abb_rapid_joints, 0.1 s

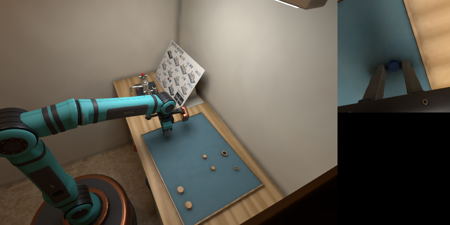R joints 10 -2 112 0 70 15, 608 -103 29, 0 0 -100, 43 90 0, 30. Camera 214 -563 825, 46 51 -73, 74 -67 0
MoveAbsJ [10.4,-1.9,111.8,-0.1,70.1,14.9], vmax, fine, tool0;
g_MoveTo 30.0;

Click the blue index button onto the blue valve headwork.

MoveAbsJ [10.4,-1.8,112.0,-0.1,69.7,14.9], vmax, fine, tool0;
